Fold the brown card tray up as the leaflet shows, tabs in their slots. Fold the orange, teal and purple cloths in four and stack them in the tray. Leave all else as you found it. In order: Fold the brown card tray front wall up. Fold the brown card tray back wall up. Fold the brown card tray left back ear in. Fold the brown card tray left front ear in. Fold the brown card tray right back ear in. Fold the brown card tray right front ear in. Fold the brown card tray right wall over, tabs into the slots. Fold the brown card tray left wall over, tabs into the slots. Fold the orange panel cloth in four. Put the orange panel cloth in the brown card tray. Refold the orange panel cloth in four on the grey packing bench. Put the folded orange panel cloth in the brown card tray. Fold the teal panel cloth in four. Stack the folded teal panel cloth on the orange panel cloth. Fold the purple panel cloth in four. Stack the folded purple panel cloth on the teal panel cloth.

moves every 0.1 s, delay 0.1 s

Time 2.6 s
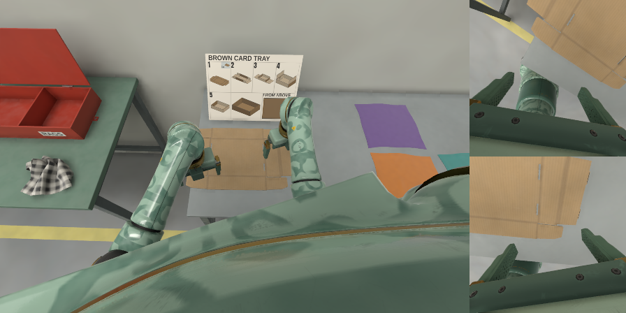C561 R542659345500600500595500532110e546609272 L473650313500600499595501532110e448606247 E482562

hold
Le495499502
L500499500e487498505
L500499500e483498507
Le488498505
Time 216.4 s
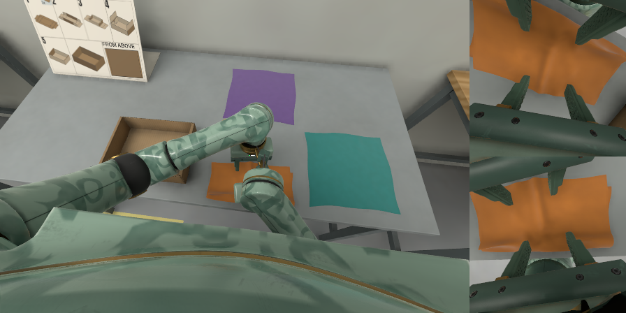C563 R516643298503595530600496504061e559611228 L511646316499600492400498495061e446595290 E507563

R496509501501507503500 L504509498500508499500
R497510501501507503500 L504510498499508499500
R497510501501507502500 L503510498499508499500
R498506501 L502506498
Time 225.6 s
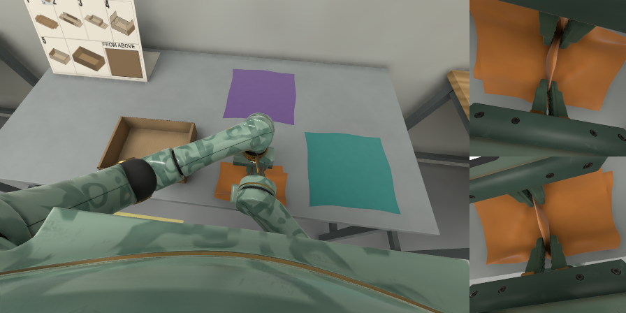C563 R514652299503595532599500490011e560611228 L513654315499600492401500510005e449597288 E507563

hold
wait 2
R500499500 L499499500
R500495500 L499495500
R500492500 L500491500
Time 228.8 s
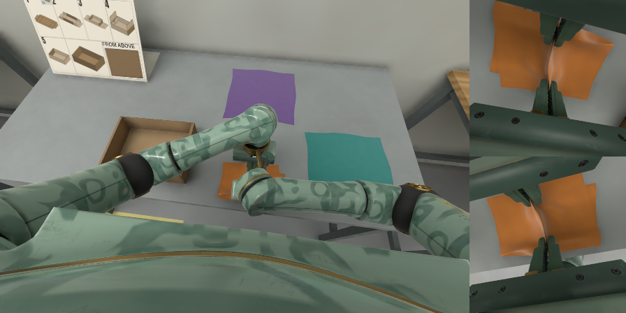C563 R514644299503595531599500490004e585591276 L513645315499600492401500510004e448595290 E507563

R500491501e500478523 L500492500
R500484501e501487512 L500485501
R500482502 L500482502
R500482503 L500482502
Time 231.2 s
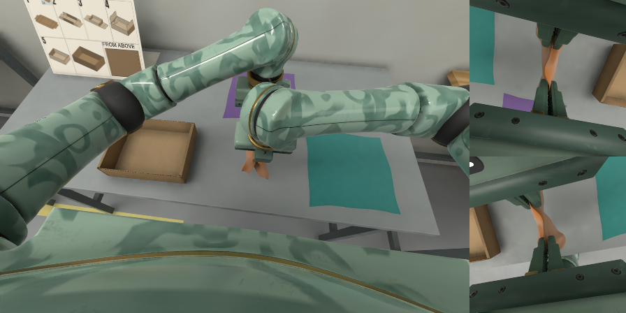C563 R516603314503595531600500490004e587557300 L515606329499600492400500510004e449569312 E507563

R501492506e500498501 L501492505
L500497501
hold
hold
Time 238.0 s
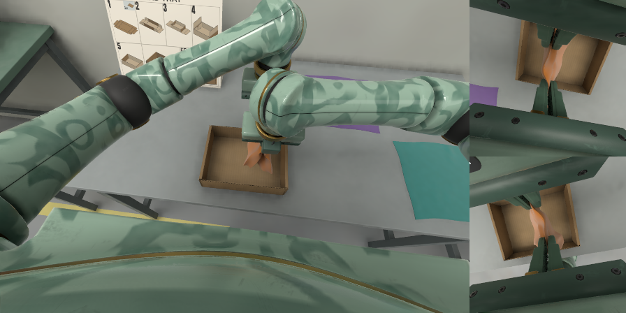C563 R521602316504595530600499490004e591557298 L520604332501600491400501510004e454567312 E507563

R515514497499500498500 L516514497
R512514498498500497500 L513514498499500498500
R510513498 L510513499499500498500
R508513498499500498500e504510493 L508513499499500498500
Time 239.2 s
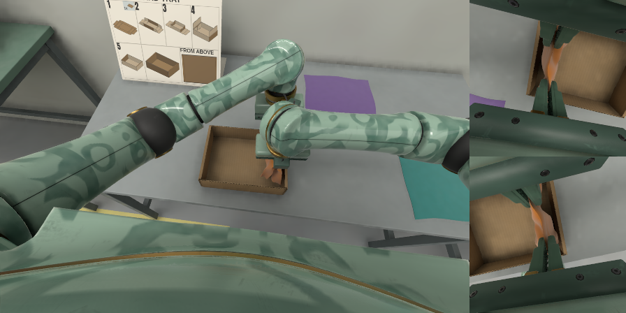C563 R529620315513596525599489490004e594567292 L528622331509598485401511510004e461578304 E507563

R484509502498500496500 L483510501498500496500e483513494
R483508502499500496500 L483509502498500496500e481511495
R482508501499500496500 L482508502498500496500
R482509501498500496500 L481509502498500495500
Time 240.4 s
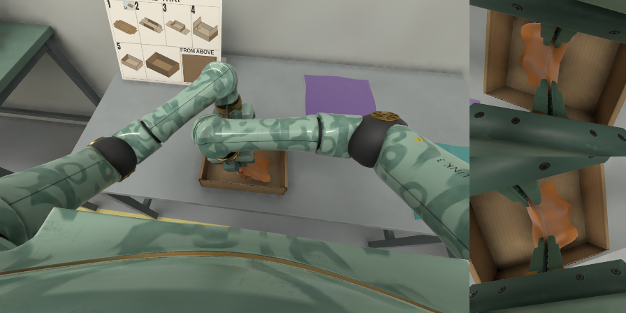C563 R506634317531593517595470490004e560572297 L506636333527594478405529510004e439590296 E507563

R488512501500500498500 L488512501
R489511501500500498500 L489511501500500498500
R491510500 L491510501500500498500
R491509500500499499500 L491510501500500498500
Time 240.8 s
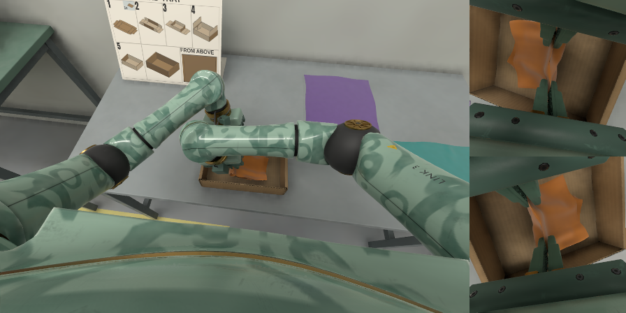C563 R501640318535592517593466490004e551574295 L500642334531592477406534510004e434593293 E507563

R492509500500499499500 L492509501
R494509500500500499500 L493508501500500499500
R495508500500500499500 L495508500500500498500
R496506500500500498500 L497507500500500498500
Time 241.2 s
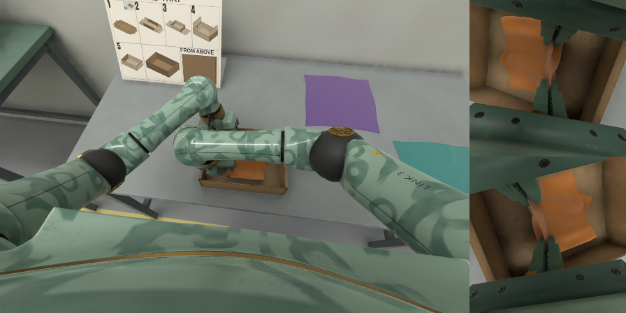C563 R497644318537591516593464491004e545576293 L496646334533592477407536510004e433594291 E507563

R498503500 L498504500
R500501500
hold
hold
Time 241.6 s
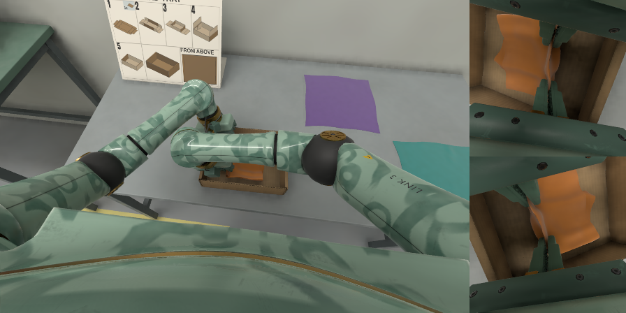C563 R496646318539591516592462490004e542577291 L495648334534591476408537510004e432594290 E507563

hold
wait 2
L500498499
hold
hold
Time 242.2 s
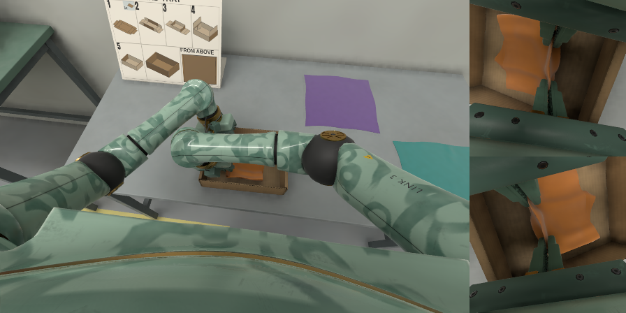C563 R496646318539591516592462491004e542577291 L495648334534591477408537510004e432594290 E507563

L500500500
hold
R500499499500500500509 L500499500500500500510
L501499500
R501499500500500501511 L501498500500500500508
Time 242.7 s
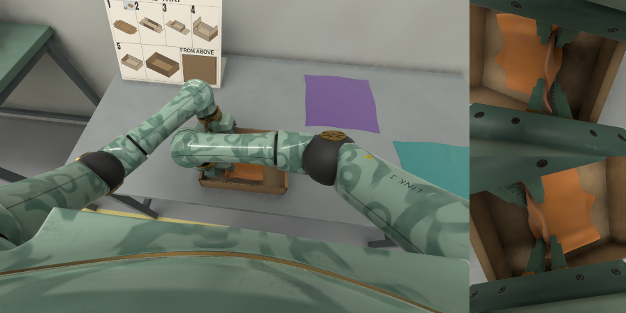C563 R496646318539591516592462491013e542577291 L495648334534591476408537510014e432594290 E507563

R502498500500500502500 L501497499500500501500
R500497500500500503500 L500497499500500503500
R497496500500500503500 L497497500501500504500
R493496500500500504500 L494496500501500504500
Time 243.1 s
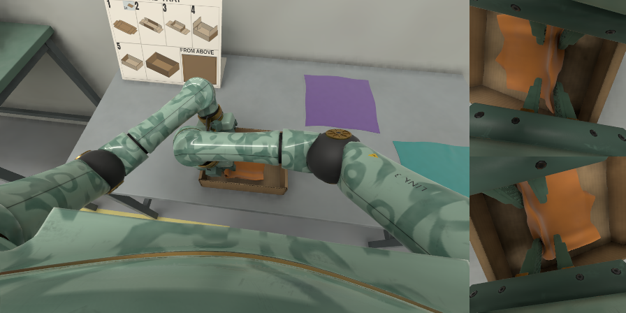C563 R496645318536592516593466491022e545577292 L495647334532592477407535510022e432594291 E507563

R492496500501500505500 L492496500500500504500
R492495500501500505500 L491495501500500505500e500498502
R492495501501500506500 L491495501501500506500
R493494501501500507500 L493494500501500507500
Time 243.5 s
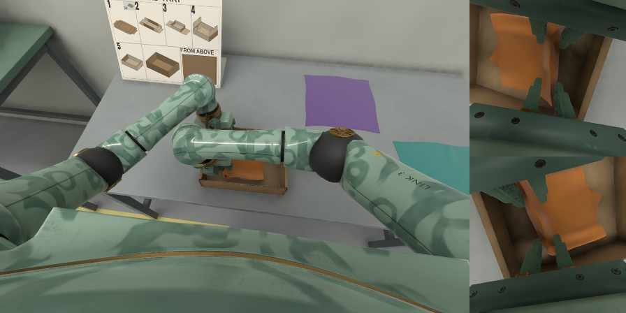C563 R493643319529594517596472490022e546576293 L492645334525594477405528510022e431593292 E507563

R494493500500500507500 L494493501501500507500
R495491500500500506500 L496491501501500506500
R498490500501500505500 L497490499500500505500
R500487500501500504503 L499487499500500505503
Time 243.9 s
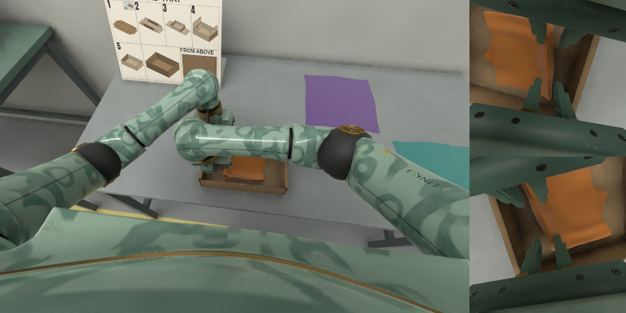C563 R490640319519596518598482490022e549576294 L490642335516596479402519510022e431591294 E507563

R501484500500500503500 L501484499500500504500
R502482499500500503500 L503481499500500504500
R503480499500500504500 L504480499500500504500
R504484499500500503500 L504483499
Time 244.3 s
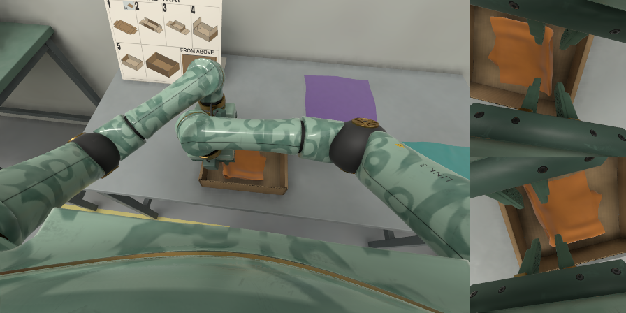C563 R491633319514597519599488490025e554574296 L490635335510597479401512510025e431588297 E507563

R502492499 L502492499500500501500
R500498500
hold
hold
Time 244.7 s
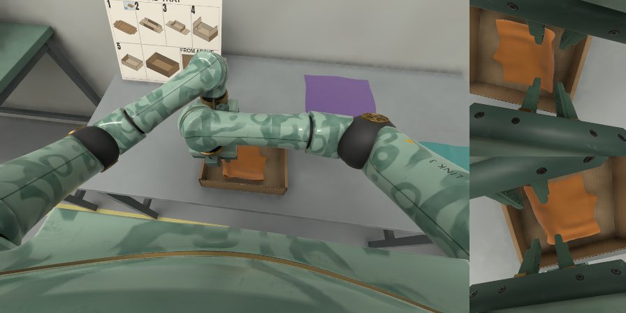C563 R492630319512597519599489490025e557572297 L491632334508598479401510510025e431586300 E507563

R507498497499494501503 L499497501500494503503
R513497495498488502505e522505498 L497495503501488506505
R516496495497486502500 L497495503502485507500
R517497495497485502500 L496496502502485507500
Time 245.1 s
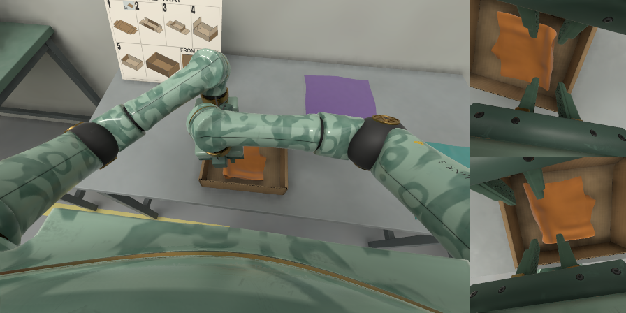C563 R495629318508598518600491502030e561573297 L490630335505598481400505498030e431584301 E507563

R516497496498485502500 L495496502502485507500
R516498497497485502500 L496497502502485507500
R517498497497484501500 L497498501501484504500
R518499498498483500500 L498498500501483502500e496500499
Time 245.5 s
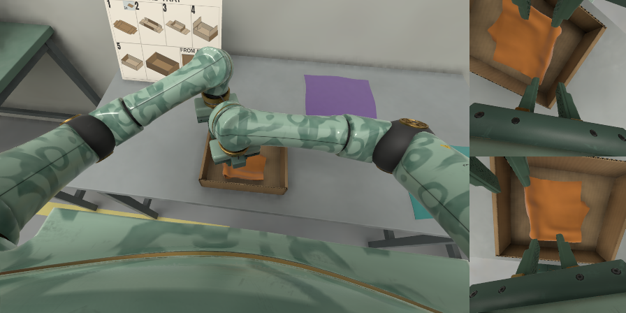C563 R502627316502599516596494526030e572574296 L488629336499599485403495475030e430581303 E507563

R517499498498483499500 L498498499502482501500
R517499499497483498503 L498498499502482501500
R518499500497482499500 L497498499502483501500
R518499501498482499500 L497498500502483501500
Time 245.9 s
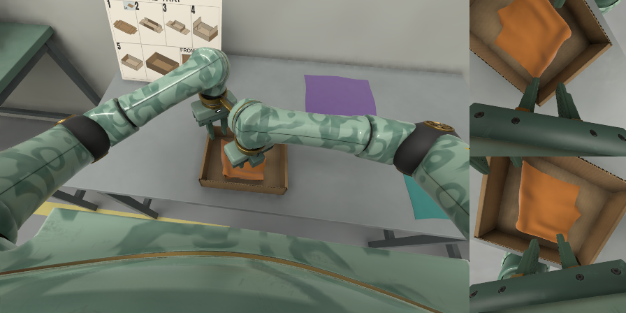C563 R510627316499599512586494551033e581573294 L487628336501599487414494450030e428581303 E507563

R518499502498483499500 L498498499502482501500
R518499503498483499500 L498498498502482501500
R519500503498482499500 L497499497502483501500
R519500503498482499500 L498499497502483501503e496502497
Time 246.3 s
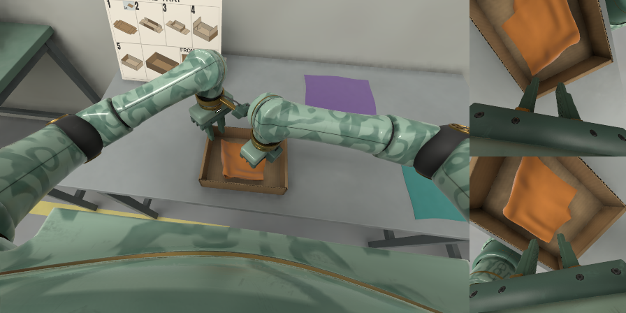C563 R518627317498600509569495572033e588572292 L486628336502600491431495428030e425581303 E507563

R519499504498483499500 L498499497502482501500
R519499505497483499500 L497499496502482501500
R519499506497483499500 L497499496501483501500
R519499507498482499500e510500494 L497499496501483501500
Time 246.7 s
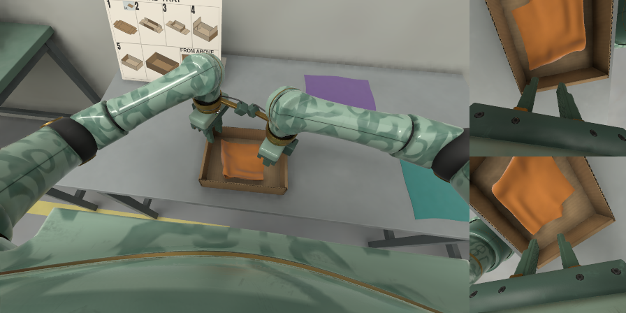C563 R527627319498600505548497588033e595571290 L485628334502600495453497412033e422581301 E507563

R520500508498482499500 L498499495502483501500
R520500508498483498500 L498499494502482501500
R520499509498483498500 L498499494502482501500
R519500509498484499500 L497500495502484501500
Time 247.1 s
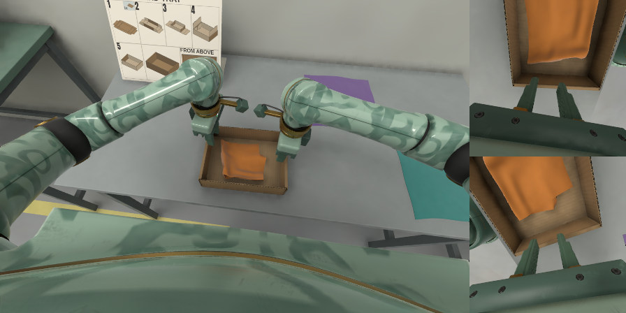C563 R535627323499600501522499597033e599570287 L484627332501600499478499402033e420581301 E507563

R512500505499490500500 L498500497501490501500
hold
R500499500 L500499499
hold
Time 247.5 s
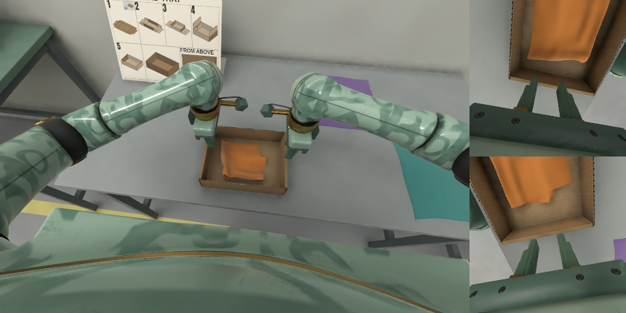C563 R540627325500600500510500599033e601569286 L483627331500600500490500400033e418580301 E507563

hold
hold
R490501494499500500500
R480502489497499500503
R477503488496500500500
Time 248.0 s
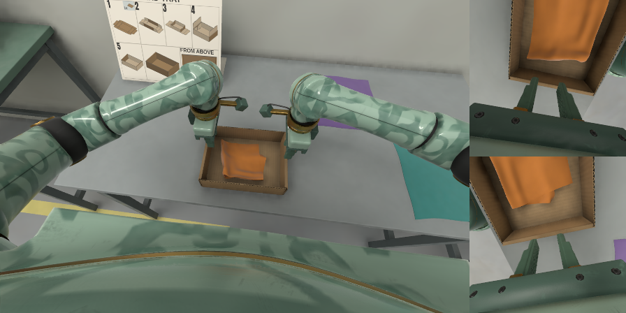C563 R538627324500600499510501599033e600569287 L483627331500600500490500400033e418580301 E507563

R479504488496500500500
R481505489497500501500
R482505490497500501500
R484505490496500500500
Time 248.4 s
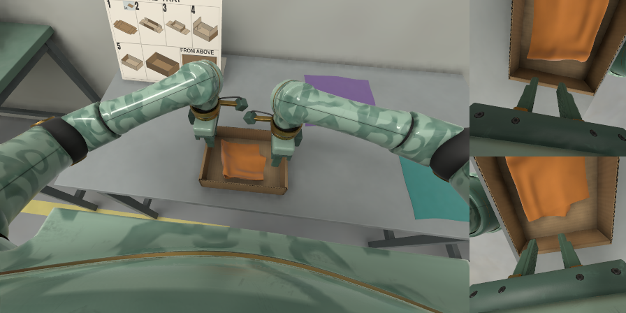C563 R529629319499600494510506599036e594571290 L483627331500600500490500401033e418580301 E507563

R487506491496500500504
R491507493497500501500
R493507494497500501500
R495508496
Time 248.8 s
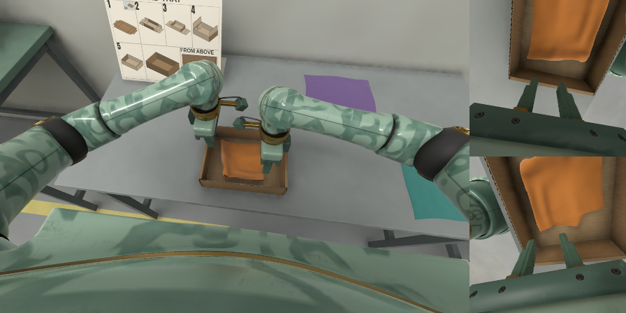C563 R523632315499599488510512599040e589573291 L483627331500600500490500401033e419580301 E507563

R497509497
R498510497
R498511498
R498512498
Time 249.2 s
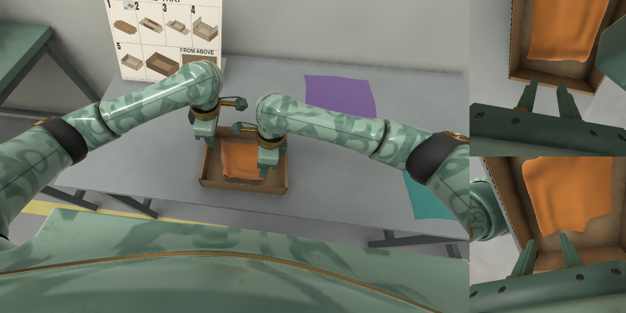C563 R521636314499599486510514599040e587575290 L483627331500600500490500401033e419580301 E507563

R499513498
R499515498
R499516498
R499516498
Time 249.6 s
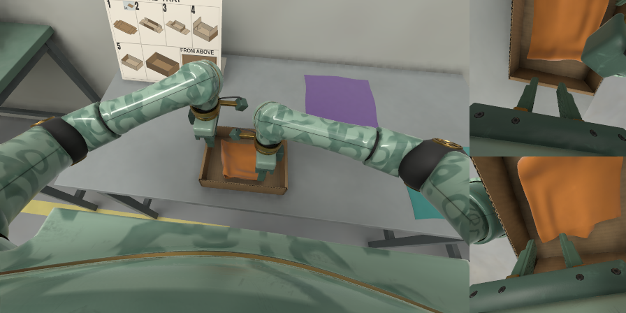C563 R521642314499599486510514599040e586578288 L483627331500600500490500401033e418580301 E507563

R500515499
R500509499
hold
R500500500500500500500
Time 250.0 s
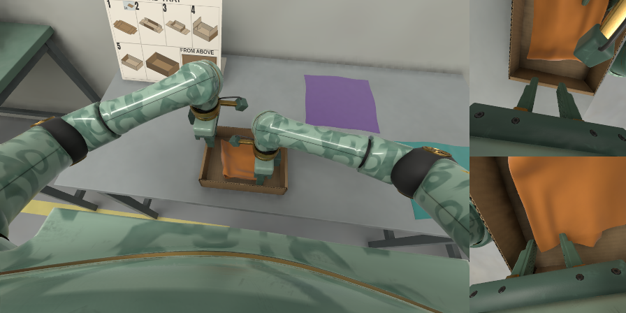C563 R520648313499599486510514599040e584581286 L483627331500600500490500401033e418580301 E507563

hold
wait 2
R500501500
R500503500
R500503499
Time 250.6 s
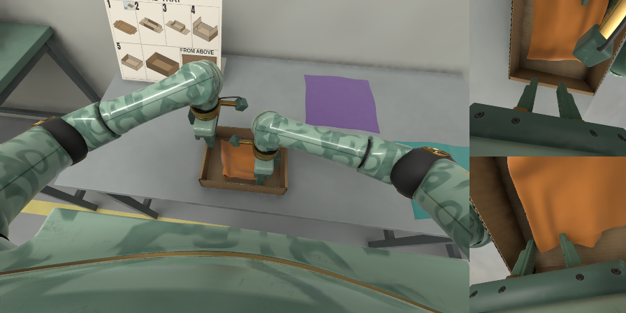C563 R520648313499599486510514599040e584582286 L483627331500600500490500401033e418580301 E507563

hold
R500501499
R500501499500500500493
R500501501500500500494
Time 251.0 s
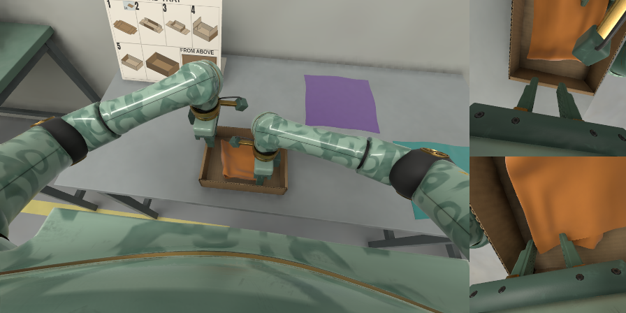C563 R520649313499599486510514599040e584582286 L483627331500600500490500401033e418580301 E507563

R500501502500500500495
R500501503
R501501503500500500492
R501501503500500500494
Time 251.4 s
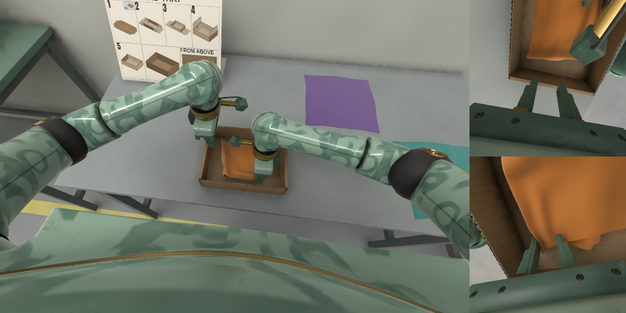C563 R520650314499599486510514599027e583582286 L483627331500600500490500401033e418580301 E507563

R501501503500500500492
R500501503
R500501503500500500494
R500501503
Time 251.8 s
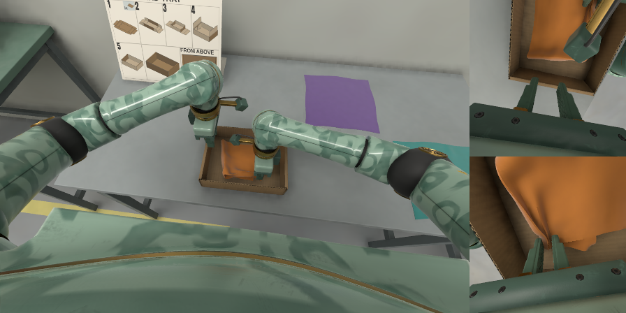C563 R521650315499599486510514599016e583582287 L483627331500600500490500401033e418580301 E507563

R500501503500500500497
R501501504
R501501503500500500497
R500501502
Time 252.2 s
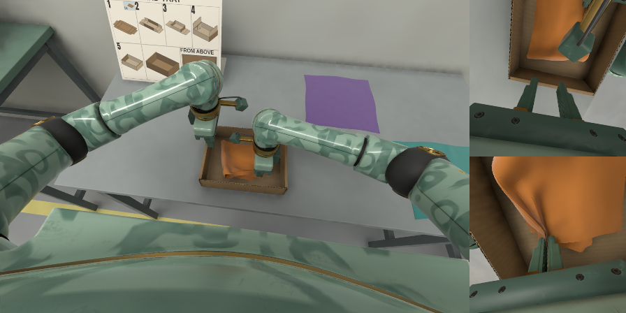C563 R521650317499599486510514599004e582582287 L483627331500600500490500401033e419580301 E507563

hold
R500500501
hold
hold
hold
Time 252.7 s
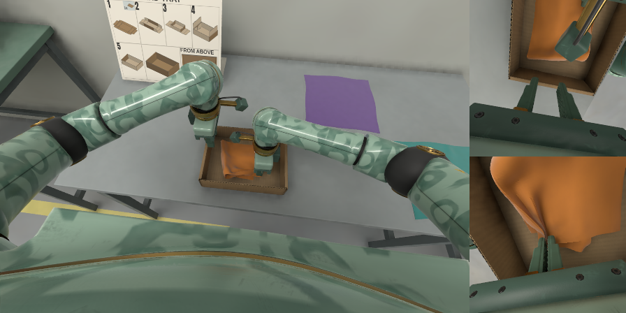C563 R521650317499599486510514599004e582582287 L483627331500600500490500401033e418580301 E507563

R500498497500500500512
R500496495500500500523
R500493495
R500489497
R499487502
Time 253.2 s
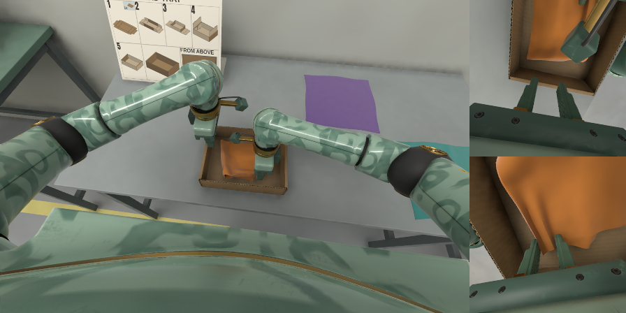C563 R521649316499599486510514599027e583581287 L483627331500600500490500401033e418580301 E507563

R499487508
R499488513
R499490516
R499495519501500500500
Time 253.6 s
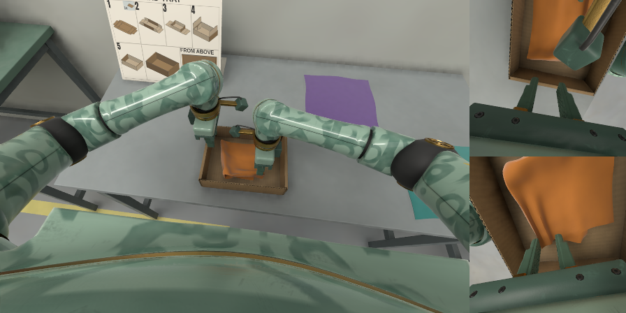C563 R520643319499599486510514599027e583578290 L483627331500600500490500401033e418580301 E507563

R499500522502500500500
R498502524503500500500
R498503524503500500500
R499503521503500499500
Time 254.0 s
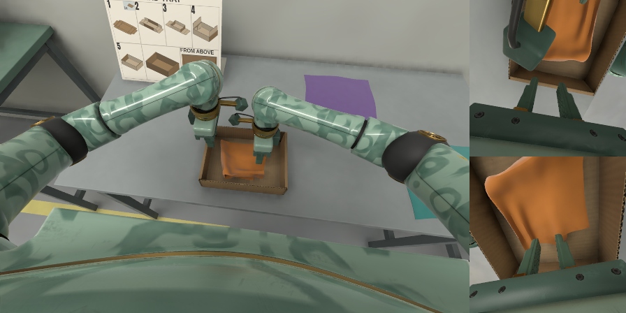C563 R520642328499599488510512599027e579577292 L483627331500600500490500401033e418580301 E507563

R500504516503500499500
R499504510
R500505505
R500506503
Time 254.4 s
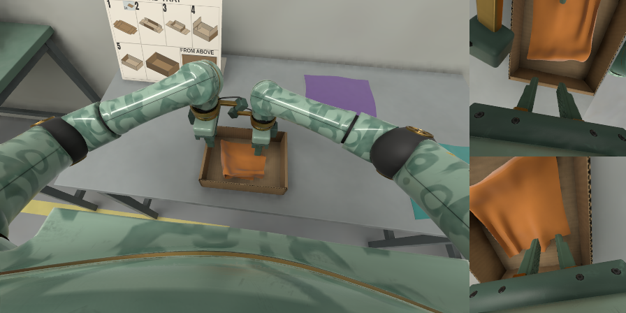C563 R519644335500600491510509599027e574576293 L483627331500600500490500401033e418580301 E507563

R500507502
R499507501
R500507501
R500505500
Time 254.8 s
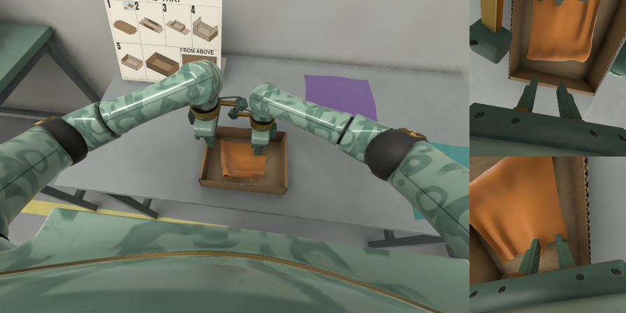C563 R519647337499600491510509599027e572577293 L483627331500600500490500401033e418580301 E507563

hold
hold
R500499500
hold
R499502502
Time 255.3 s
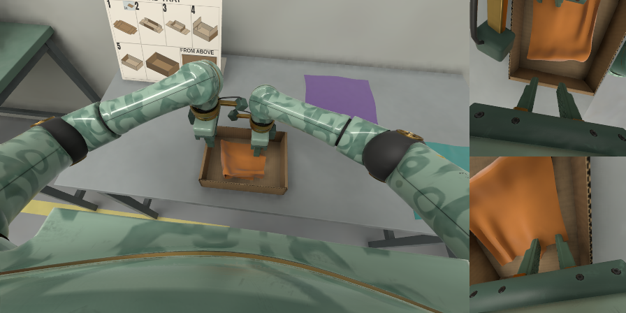C563 R519649337499600491510509599027e571578293 L483627331500600500490500401033e418580301 E507563

R498504504
R498504502
R499503500
R500502499
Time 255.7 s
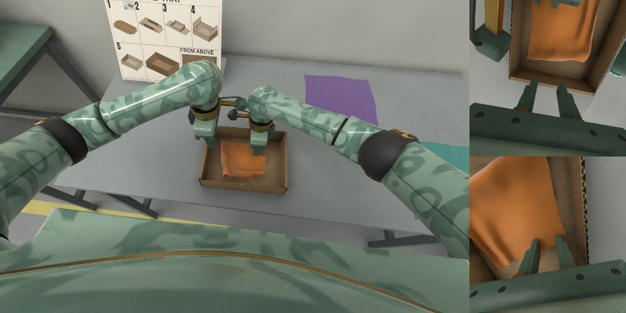C563 R519650338499600491510509599026e570578293 L483627331500600500490500401033e419580301 E507563

R500503499
hold
R500502499500500500496
R500502498
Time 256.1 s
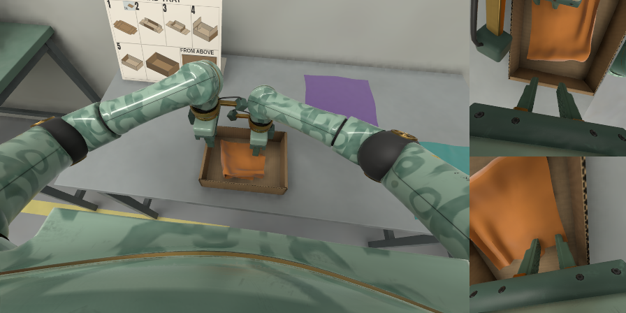C563 R519650338499600492510508599026e569578293 L483627331500600500490500401033e418580301 E507563

R500502497500500500496
R500502496
R500502496499500500494
R500502496
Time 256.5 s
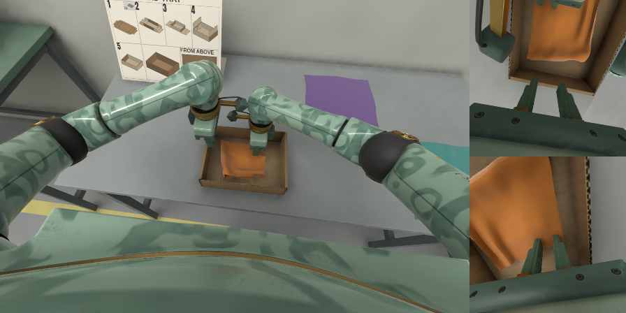C563 R519650337499600492510508599014e570578293 L483627331500600500490500401033e418580301 E507563

R500502496499500500496
hold
R501502496500500500496
R500502496
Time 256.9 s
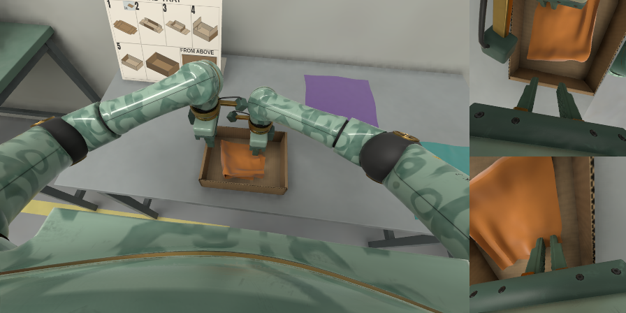C563 R518650337499600492510509599004e570578293 L483627331500600500490500401033e418580301 E507563

R500502496500500500495
R500502496
R500502496
hold
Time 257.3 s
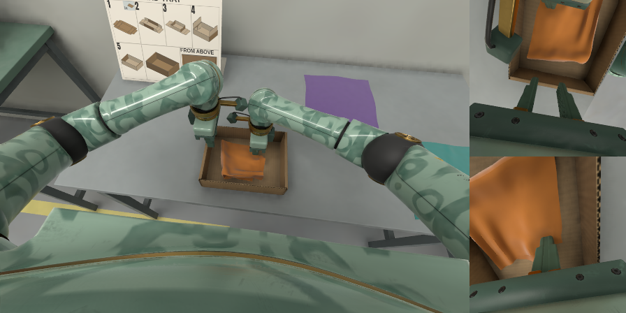C563 R518650336499600492510508599000e571579292 L483627331500600500490500401033e418580301 E507563

hold
hold
R502502502
R502502505
R503502507
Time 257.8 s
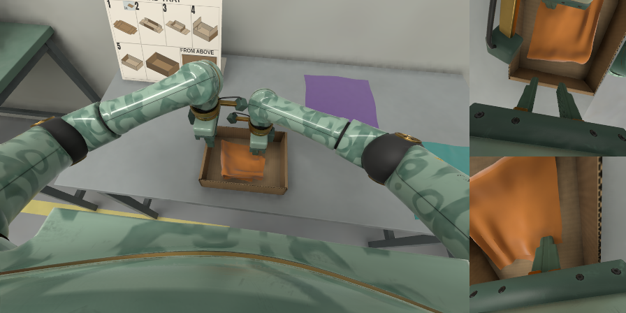C563 R518650336499600492510508599000e571579292 L483627331500600500490500401033e418580301 E507563

R503502508
hold
R501501501500500499510
R501498499500500499508
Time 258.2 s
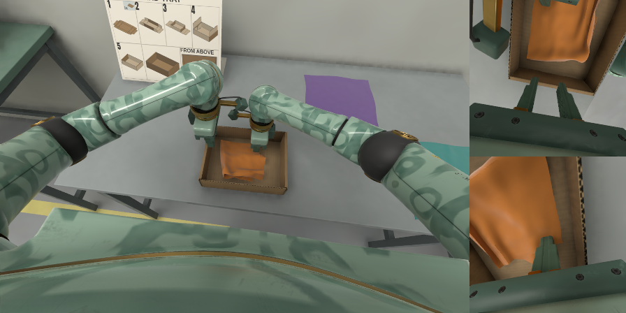C563 R519650338499600491510509599000e570578293 L483627331500600500490500401033e419580301 E507563

R501495498501500500524
R500495498504500500500
R500496498506500499500
R499498498505500499500
